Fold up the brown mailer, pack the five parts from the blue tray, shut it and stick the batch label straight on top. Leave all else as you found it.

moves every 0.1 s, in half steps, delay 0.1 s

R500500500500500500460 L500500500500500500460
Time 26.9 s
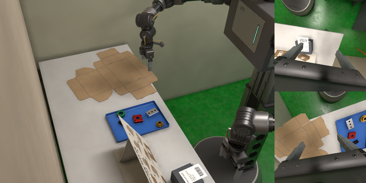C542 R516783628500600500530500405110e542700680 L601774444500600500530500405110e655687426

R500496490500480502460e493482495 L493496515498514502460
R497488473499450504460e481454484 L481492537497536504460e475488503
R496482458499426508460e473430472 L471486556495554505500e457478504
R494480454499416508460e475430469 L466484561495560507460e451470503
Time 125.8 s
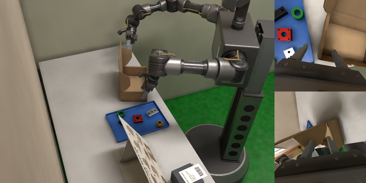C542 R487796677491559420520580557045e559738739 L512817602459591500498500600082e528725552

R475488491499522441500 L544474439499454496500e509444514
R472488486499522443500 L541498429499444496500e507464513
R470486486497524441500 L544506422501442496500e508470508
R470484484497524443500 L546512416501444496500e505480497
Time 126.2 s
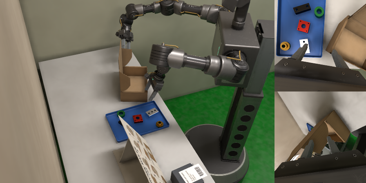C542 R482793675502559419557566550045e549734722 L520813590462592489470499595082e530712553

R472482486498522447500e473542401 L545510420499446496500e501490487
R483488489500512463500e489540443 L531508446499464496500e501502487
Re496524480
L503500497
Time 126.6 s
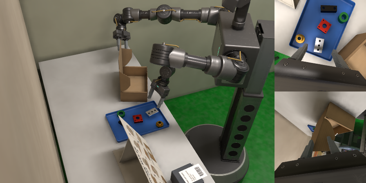C542 R478790673510557418579545541045e544740703 L527814577469593479443500582082e531710552

hold
hold
R502500498 L490536492500498500480
L481570488500494500500
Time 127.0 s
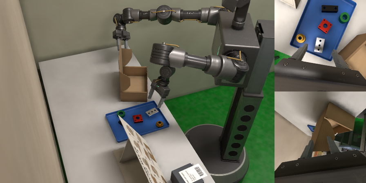C542 R478790673510556418579545541045e544741703 L527814578469593479443500582082e531710551

L481588488
L486580493
L495564497500500502500
L500548498
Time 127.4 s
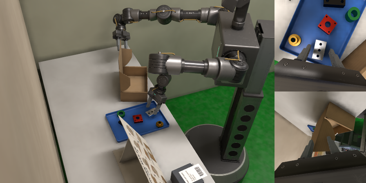C542 R478791673510556418579545541045e544741703 L524830575470593478441501581062e529722551

L502528500
hold
L500502500
L500500500500500500460
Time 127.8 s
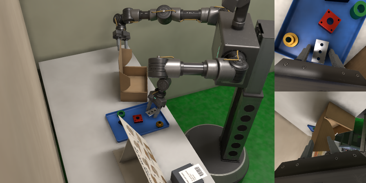C542 R478791673510556418579545541045e544741703 L524835575470593478441500581062e528728551

L500500500500500500460
L500500500500500500460
L500500500500500500460
L500498500500500500490
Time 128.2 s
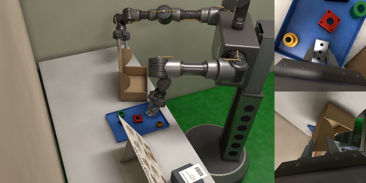C542 R478790673510556418579545541045e544741703 L524835575470593478441500581040e528729551

L500498500500500500490
L500500500500500500490
Le500496508
hold
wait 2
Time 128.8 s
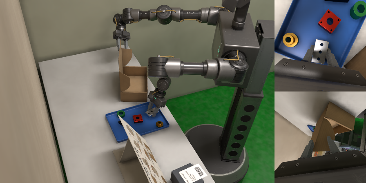C542 R478790673510556418579545541045e544741703 L524835575470593478441500581040e528728551

hold
hold
L499456504
L494414510500502500500
L481394527500518500500
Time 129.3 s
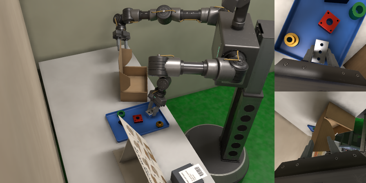C542 R478791673510556418579545541045e544741703 L524831576470593478441500581040e528727551

L473412545500536498500
L461434562499554496500
L455446572501562496500e511454493
L451456581503566497500e509464496
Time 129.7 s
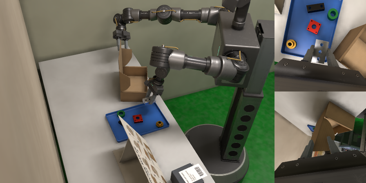C542 R478790673510556418579545541045e544741703 L518815585467593486463501593040e530712550

L451462589503564497500
L448470606502546500500
L446480623500526502500
L444490640499510506500
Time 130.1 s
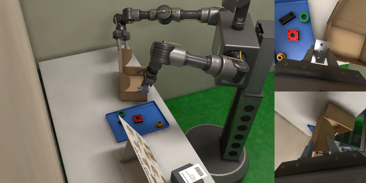C542 R478790673510556418579545541045e544741703 L508808602466594499498500600040e531707552

L449496635499502506500
L466498594
hold
hold
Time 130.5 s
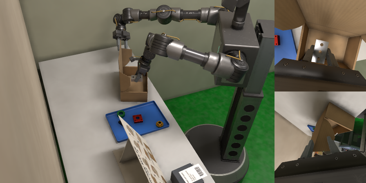C542 R478791674510556418579545541045e544741703 L500808624463593499500501600040e532711572

L501500496502500502500
hold
hold
L475530499
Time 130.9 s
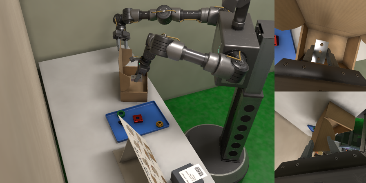C542 R478790673510556418579545541045e544741703 L500808624463593500500500600040e532711573

L450564497e493548514
L437590494e489576517
L444592498e490590510
L463586498e493586504
